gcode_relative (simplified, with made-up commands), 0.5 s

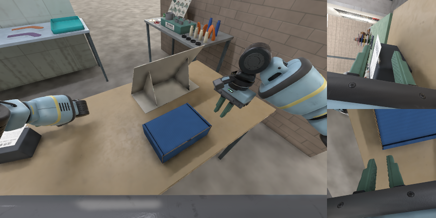R 474 -220 996, -8 14 -99, 85 53 1, 20. L 500 593 897, -24 96 -13, 4 -12 -99, 40. Base. Head 0 49. Camera 164 -1 1365, 66 0 -75, 0 -100 0

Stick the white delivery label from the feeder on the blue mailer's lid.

T2 G91 G1 X-8.2 Y32.9 Z-0.6
